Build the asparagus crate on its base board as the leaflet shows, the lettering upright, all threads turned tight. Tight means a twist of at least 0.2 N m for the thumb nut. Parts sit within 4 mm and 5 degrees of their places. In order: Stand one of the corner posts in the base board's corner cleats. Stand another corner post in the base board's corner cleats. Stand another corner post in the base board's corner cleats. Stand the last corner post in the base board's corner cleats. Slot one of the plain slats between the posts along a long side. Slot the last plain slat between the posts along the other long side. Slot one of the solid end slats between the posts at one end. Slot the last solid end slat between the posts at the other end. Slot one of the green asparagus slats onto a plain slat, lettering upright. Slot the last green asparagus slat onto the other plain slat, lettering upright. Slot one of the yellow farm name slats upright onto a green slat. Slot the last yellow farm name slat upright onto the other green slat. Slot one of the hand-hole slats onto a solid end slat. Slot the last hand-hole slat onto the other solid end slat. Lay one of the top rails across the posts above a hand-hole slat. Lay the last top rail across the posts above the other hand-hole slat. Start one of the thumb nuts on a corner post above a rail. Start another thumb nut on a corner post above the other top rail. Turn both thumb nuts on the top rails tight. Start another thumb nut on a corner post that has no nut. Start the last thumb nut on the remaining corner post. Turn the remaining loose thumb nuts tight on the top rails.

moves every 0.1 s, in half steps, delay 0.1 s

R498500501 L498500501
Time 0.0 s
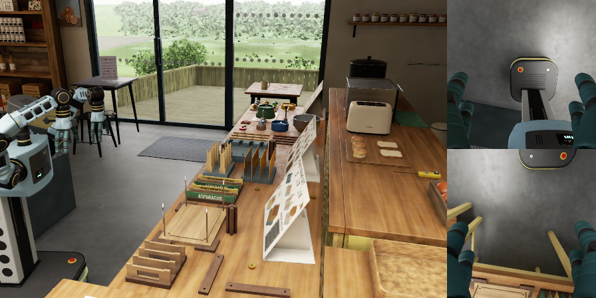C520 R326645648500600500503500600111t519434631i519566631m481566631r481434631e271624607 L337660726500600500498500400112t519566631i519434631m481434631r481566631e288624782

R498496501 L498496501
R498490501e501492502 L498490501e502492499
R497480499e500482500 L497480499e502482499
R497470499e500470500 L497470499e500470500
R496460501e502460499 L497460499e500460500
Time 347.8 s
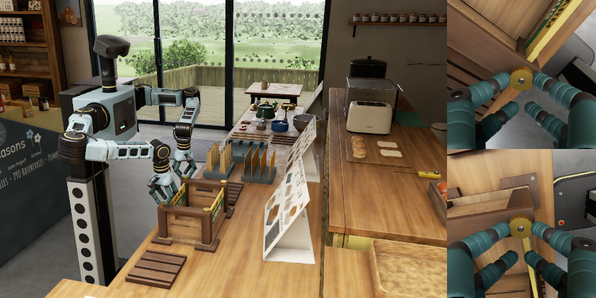C520 R440681590504600507413500550021t518481630i519518631m481511628r481488629e372611550 L453682654498600508404500473021t519518631i519481631m481489629r481511628e456610724

R510498483500652500500e503498501 L521498498500652500500
R507498481500652500500 L520498494500652500500
R503498479499652498500 L518500490500654500500
R498498479499652498500 L514500485499654498500
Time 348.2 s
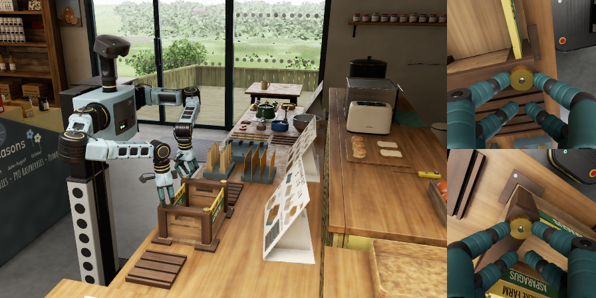C520 R442681587508600502481500598021t518481630i519518631m481511628r481488629e372611550 L457682653504600507417500555021t519519631i519482631m481489629r481511628e456609724

R494498480499648498500 L510500483499648498500
R493500486500618500500 L505498487499618498500
R493498490500584500500 L502498489500582500500
R494498494500546500500 L501498494500546500500
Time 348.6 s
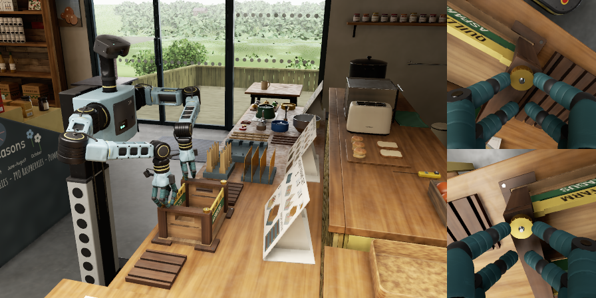C520 R441681584507600495555500584021t518481630i519519631m481511628r481488629e371612550 L458682650508600501479500598021t519519631i519482631m481489629r481511628e456608724

R496498498500522500500
hold
hold
hold
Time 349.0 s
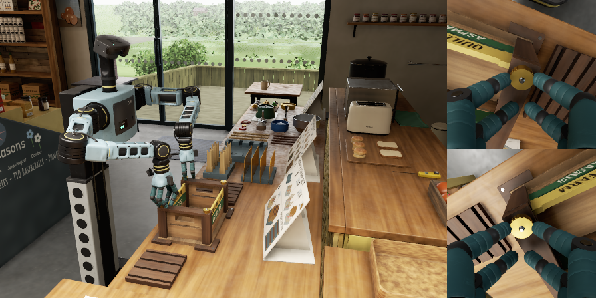C520 R441681583507600494566500575021t518482630i519519631m481511628r481488629e371612550 L459682650508600500493500600021t519519631i519482631m481489629r481511628e456608724

hold
R499498503500486500500t500502500i500496499 L498498504500486500500t500497499i500504499
R502498506500466500500t500499500i500499500 L497498507500468500500t500501500i500501500
R503498512500428500500t500498500i500502500m500502500r500498500e502494499 L495498511500428500500t500502500i500498500m500498500r500502500
R504500517500392500500t500496500i500504500m500504500r500496500e506492501 L492500517500392500500t500504500i500496500m500495500r500505500
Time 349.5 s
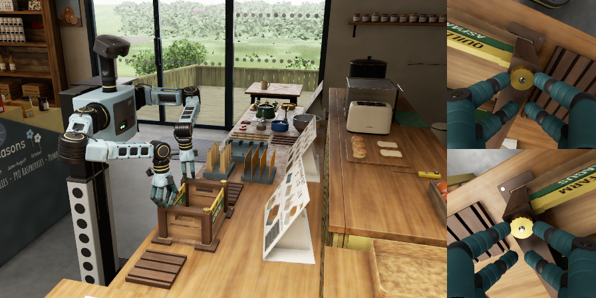C520 R441681583507600495561500579022t518481631i519520631m481511628r481488629e371612550 L459682650508600501486500599022t519519631i519481631m481489629r481511628e456608724

R501500523500364500500r500496500 L487500521500364500500i500496500
R500498524499352498500t500498500m500503500 L482500520500352500500t500502500
R495498525500348500500m500506501r500494501 L480498516500348500500m500495501r500504501
R491498523500348500500m500507502r500494502 L479498512500348500500
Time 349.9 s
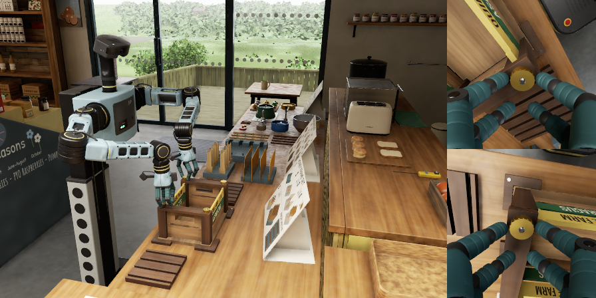C520 R442682586508600500499500600029t518478631i519523631m481514628r481485629e371611550 L457682652506600506428500569029t519523631i519478631m481485629r481516628e456609724

R487498521500348500500t500499500m500507502r500494502 L478500507500348500500e501502497
R483498518499348498500m500505502r500495502e506496501 L476500504501348502500m500496501r500503501
R480498513500348500500r500497501 L477500499501348502500i500499500m500496501r500504501
R478498510500348500500m500502501 L477498494501348502500
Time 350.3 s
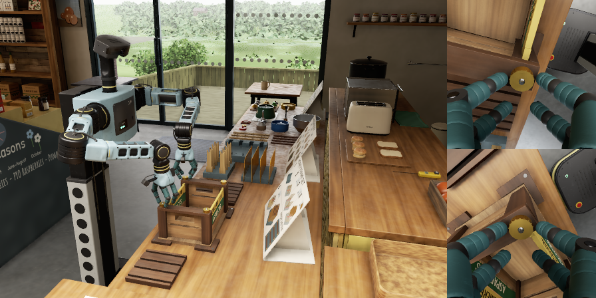C520 R440682590505600507424500565030t518477631i519523631m481521630r481479631e371611550 L454682654499600508400500491030t519523631i519478631m481481630r481519629e456609724

R477498506500348500500r500499500 L481498489500348500500
R477498501500348500500m500501500 L484500487500348500500
R476498497500346500500 L489500483500348500500m500499500r500501501
R478498493500346500500e504496499 L492500481500348500500r500501501
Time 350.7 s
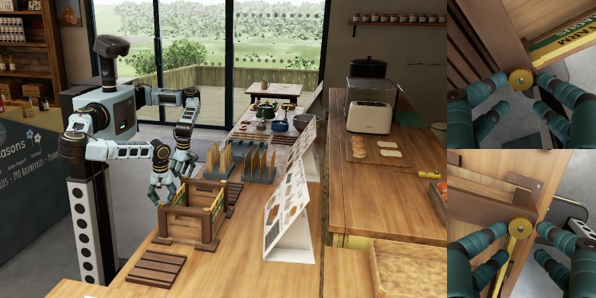C520 R437681591499600508401500485030t518477631i519523631m481523631r481477631e372611550 L450682652493600505442500419031t519523631i519477631m481478630r481522630e456610724

R481500489500348500500e506494501 L497498481500346500500m500499501r500501501
R484498484500348500500t500500501 L501498480500346500500
R490498482500348500500 L507498481500348500500r500501500
R494498480500348500500 L510498483500348500500m500499500
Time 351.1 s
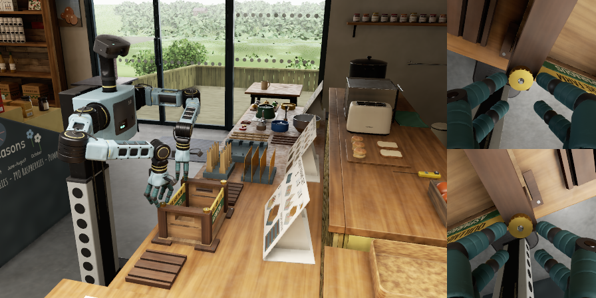C520 R434681589493600505447500415030t518476631i519523631m481523631r481477631e372610550 L450682648492600498524500403031t519523631i519477631m481477631r481523631e456611724

R498500479498348501500 L513498487498348501500
R502500482498348501500 L518500490498348501500
R508498483498346501500e504496499 L518500495500348500500
R512498485500346500500e504492499 L521500498500348500500
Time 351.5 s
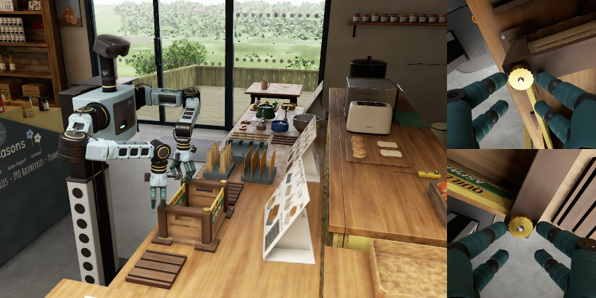C520 R433682585492600497530500405030t518476631i519523631m481523631r481477631e372611550 L452682645496600492589500455031t519524631i519477631m481476631r481524631e456611725

R515498487500348500500 L519500504500346500500
R518498490500348500500 L520498508500346500500
R519498497500348500500 L517498515500348500500e501490497
R520498501500352500500 L516500516500354500500
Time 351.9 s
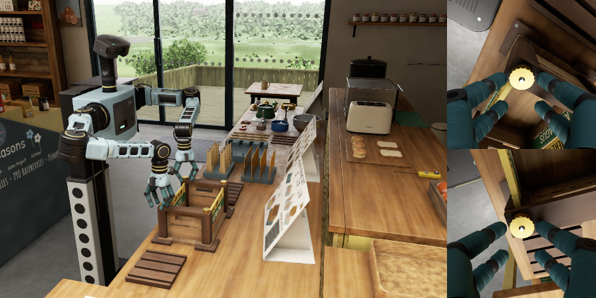C520 R436682582497600492592500460030t518477631i519523631m481523631r481477631e372610550 L456682645503600492592500538031t519524631i519477631m481476631r481524631e456610724

R517498503499382498500 L510500515500382500500
R509498503499420498500t500506500i500495500m500495500r500505500 L505498511500418500500t500495500i500505500m500505500r500495500
R502498503499468498500 L502498506500466500500
R497498502500510500500t500506500i500495500m500495500r500505500 L498498501499510498500t500495500m500505500
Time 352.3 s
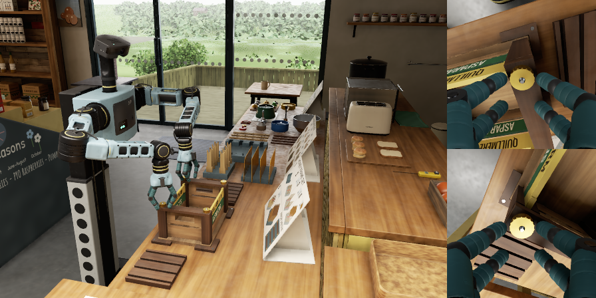C520 R439682582503600492596500529029t518478632i519523631m481523631r481477631e372610550 L458682647507600496546500589029t519523631i519477631m481477631r481523631e456609724

R488498501500562500500t500502499i500498499m500499499r500502499 L492498496499564498500t500499500i500501500m500501500r500499500
R483498500500606500500t500504498i500493497m500495498r500506498e507496500 L486498490500606500500t500497498i500505498m500505498r500496498
R478500503500636500500t500505498i500491497m500494498r500507498 L482500488500634500500t500495498i500508497m500507497r500493497
R478498507500648500500t500506498i500490497m500493498r500507498 L481500489500646500500
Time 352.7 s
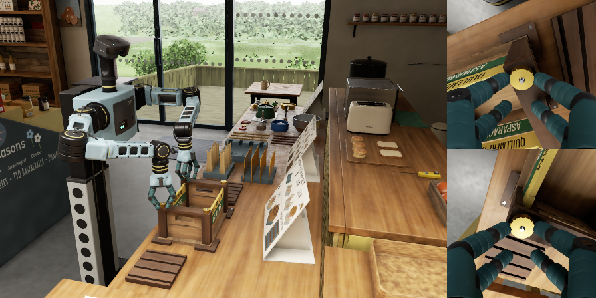C520 R438681582501600492600500507022t518482631i519520631m481518630r481482630e372610550 L457682646507600495565500576024t519520631i519480631m481481631r481519631e456609724

R479498512500652500500 L479500495498650501500t500494499i500507498m500505499r500495499
R480498516500652500500 L477498499498652501500
R483498518500652500500i500492498 L476498504498652501500
R487498521500652500500 L477500508499652498500
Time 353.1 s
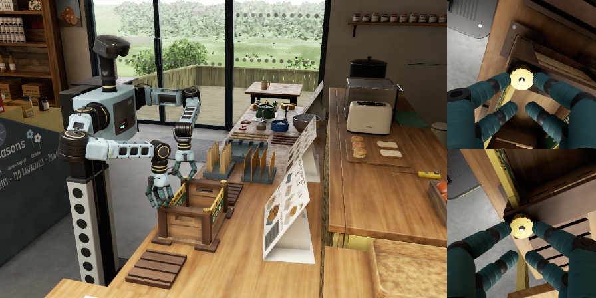C520 R434682583494600494572500431021t518482631i519519631m481512629r481489629e372610550 L454682645500600492600500504021t519519631i519481630m481488629r481512629e456610724

R491498523500654500500e504496499 L479500512499652498500
R497498524500654500500 L481500515499652498500
R501498523500654500500 L485500520500652500500
R506498523500654500500 L489500522500652500500
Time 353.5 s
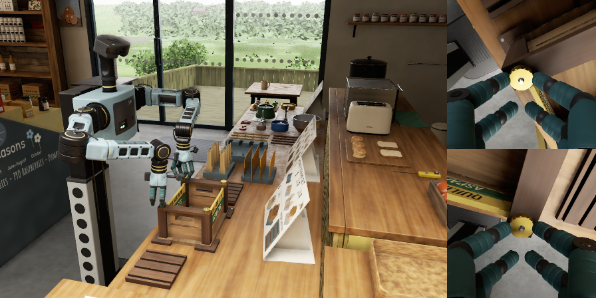C520 R433682587492600500495500400021t518482631i519519631m481511628r481489629e372610550 L451682646494600494568500427021t519518631i519481631m481489629r481512629e456611724

R511498519500654500500 L494500523500652500500
R514498517500652500500 L497500524500652500500
R516498513502652499500 L502500525500652500500
R518498509502652499500e500498500 L508500523500654500500
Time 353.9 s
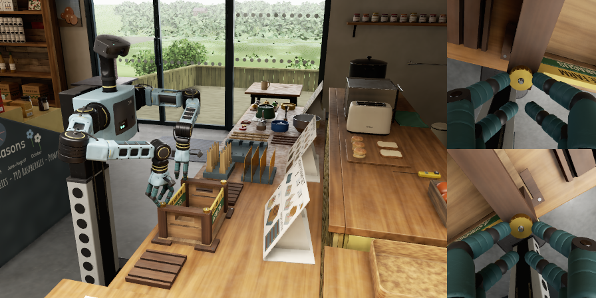C520 R435682590495600506421500439021t518481631i519519631m481511628r481489629e372611550 L449682650492600501490500401021t519518631i519481631m481489629r481512629e456611724

R519498504500654500500 L512498521500654500500
R519498499500654500500 L516498516500652500500
R518498495500654500500 L518500512500652500500
R516498492500654500500 L520500508500652500500
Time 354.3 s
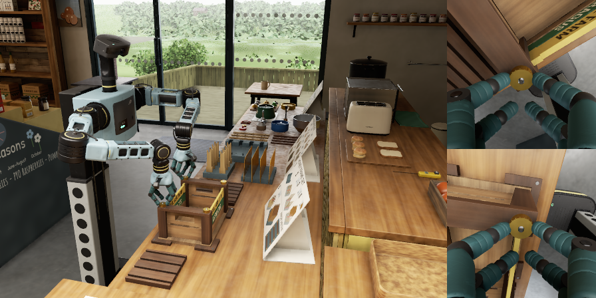C520 R439682591502600509402500520021t518481631i519519631m481511628r481489629e372611550 L451682653495600507418500443021t519518631i519481631m481489629r481512629e456611724

R513498487500654500500 L519500504500652500500
R512498485499648498500e502498499 L520500501500646500500
R505498487499618498500e503496501 L516500499500618500500e501490494
R504498492499584498500 L511500502500584500500
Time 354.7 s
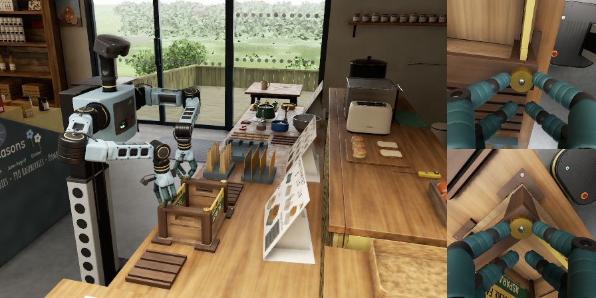C520 R441682588507600504451500587021t518481631i519519631m481511628r481489629e371611550 L455682653502600508403500524021t519518631i519481631m481489629r481512629e456610724

R503498498500546500500 L507500503500546500500
hold
R498498501500508500500
hold
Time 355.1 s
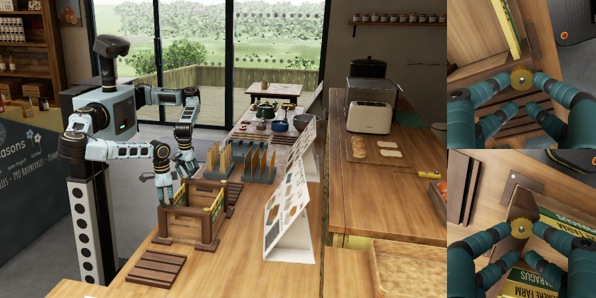C520 R442682587509600501486500599021t518482631i519519631m481511628r481489629e372611550 L457682653504600507418500557021t519519631i519481631m481489629r481512629e456609724

hold
hold
R499498506500486500500t500503499i500496499 L498498504500488500500t500498499i500504499
R497496507500474500500t500501500i500501500 L496496505500476500500t500499500i500499500
R497496507500474500500t500498500i500502500m500502500r500498500 L496496505500476500500t500502500i500498500m500498500r500502500
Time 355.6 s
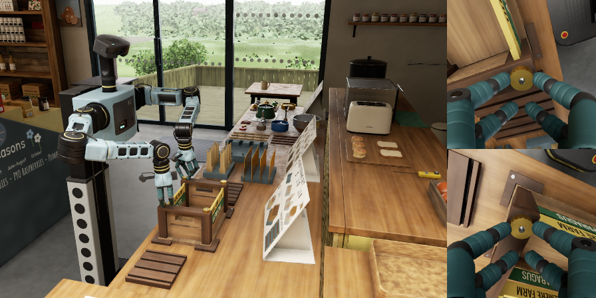C520 R442682587509600501485500599021t518482631i519519631m481511628r481489629e372611550 L456682653504600507417500556021t519519631i519481631m481489629r481512629e456609724

R499496506500478500500t500496500i500504500m500504500r500496500 L495496503500480500500t500503500i500496500m500496500r500504500
R497496507500476500500r500496500 L495498503500478500500t500503500
R497498507500472500500t501505500i500495500m500501503r500499503 L493498504500472500500t499495500i500504500m500500502r500500502
R496498505500476500500t501505500i500495500m500501503r500500503 L495498503500476500500t499495500i500504500m500500502r500500502
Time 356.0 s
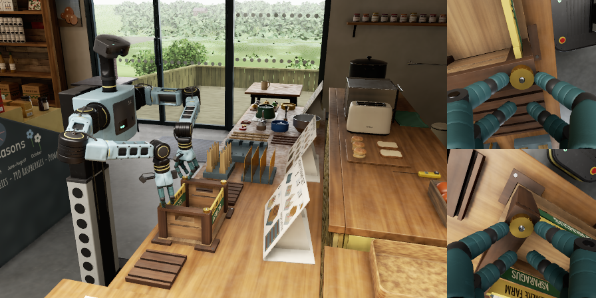C520 R442681588508600503471500596027t518478631i519522631m481514628r481486629e371611550 L456682653503600508411499545028t519522631i519478631m481486629r481515629e456609724

Ri500495500m500500502 L495498503t499495500r500500502
Rt500499500i500499500m500497501r500504501 Lt500500499i500499500m500503501r500498501
Rm500495500r500505500 Lr500496501
Rr500506499 Lm500504500
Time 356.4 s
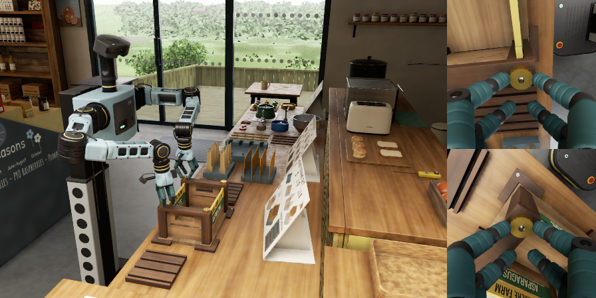C520 R442681588508600504461500592022t519481632i519520632m481514631r481487631e371611550 L455682654502600508406499535023t518519631i519480631m481486631r481515631e456609724

Rm500495500r500506500 Lm500505500r500495500
Rm500495500r500506500 Lt500501500m500505500r500495500
Rm500495500 Lm500505500r500494500
Rt500502499i500497499m500499499r500501499 Lm500505500r500495500
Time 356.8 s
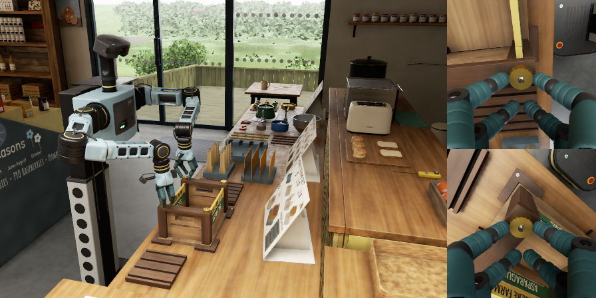C520 R442681588508600504461500592023t519480631i519520632m481509631r481493631e371611550 L455682654502600508406499535025t519520631i519479631m481491631r481509631e456609724

Rt500511496i500483494m500486493r500514492 Lt500491498i500514496m500512494r500488494
Rt500519492i500471486m500475484r500526483 Lt500482493i500527488m500524485r500476484
Rt500524489i500464479m500468477r500532476 Lt500499500i500502499m500504498r500496498
Rr500531477 Lt500492497i500515495m500516492r500483492
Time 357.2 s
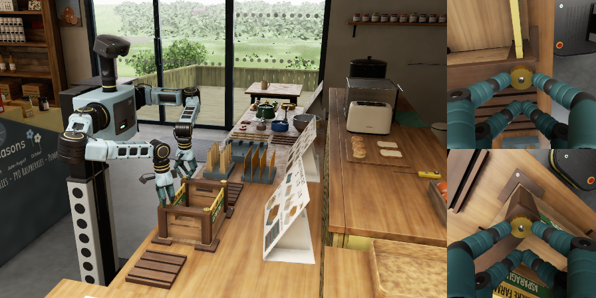C520 R442681588508600504461500592019t519483630i519518631m481506630r481496630e371611550 L455682654502600508406499535020t519518630i519482631m481495630r481506631e456609724

Rt500515493i500475485m500471480r500529479 Lt500484493i500527487m500527483r500472483
Rt500516492i500473484m500470479 Lt500479490i500535481m500533476r500466476
R498504501500504500500t500517492r500530478 L499500503499504498500
R501504497500532500500i500472483m500469478r500531477 L504500499499532498500m500533476
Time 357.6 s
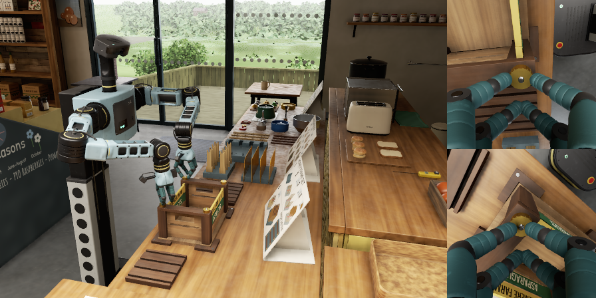C520 R442681588508600504462500592007t519488628i519511629m481506630r481496630e371611550 L456681653503600508406500535012t519513628i519485629m481495630r481505631e456609724

R502504492500564500500 L508506497500564500500t500486494i500525486m500532477
R502504489499588498500 L511506495502588499500t500485493i500526485m500533476r500466476
R500504486499600498500 L510506493502600499500
R497504485500604500500 L509506489502604499500
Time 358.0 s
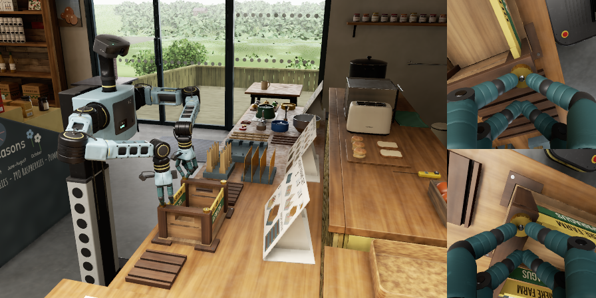C520 R442681587509600500494500600007t518488628i519511629m481506630r481496630e372611550 L457681653505600506423500564007t519512628i519489628m481495630r481505631e456608724

R495504486500600500500e502496499 L508506490500600500500
R496504491500574500500 L504506492500574500500
hold
hold
